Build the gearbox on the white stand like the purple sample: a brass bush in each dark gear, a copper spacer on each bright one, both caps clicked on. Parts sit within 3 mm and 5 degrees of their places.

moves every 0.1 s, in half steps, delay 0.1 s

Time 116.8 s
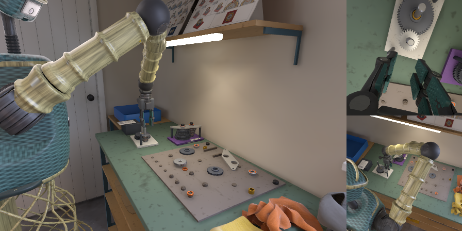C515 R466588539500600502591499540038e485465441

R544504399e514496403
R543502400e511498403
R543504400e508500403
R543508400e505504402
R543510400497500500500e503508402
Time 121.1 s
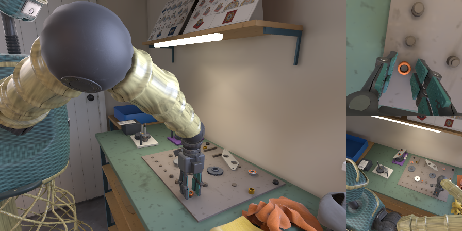C515 R517616419499600500591500541038e472496326

R500498500499500498463
hold
hold
hold
hold
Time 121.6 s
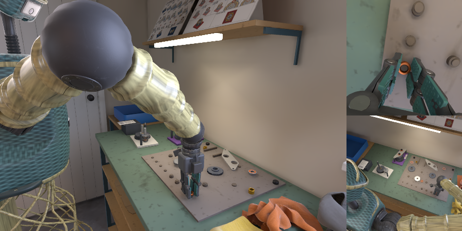C515 R517616419500600500591500541020e472496327

hold
R498482501
R498462504
R493448514e488484495
R487444531e495478504
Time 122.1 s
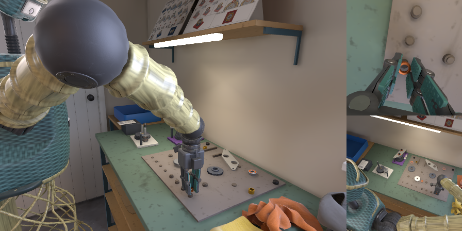C515 R517609420500600500591500540020e470494325

R476456559
R465470583
R459480595e538456575
R458482597e538464578
R458482597e536464582
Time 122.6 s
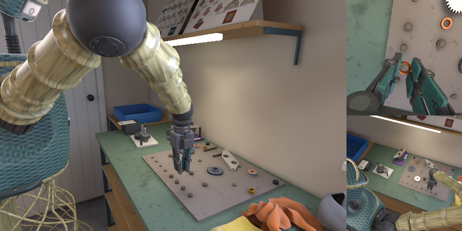C515 R509601439501600499591500541020e476484338

R458482597e533464584
R456482598e530466587
R456482598e527468589
R458482597e524470592
R459482598e520474594
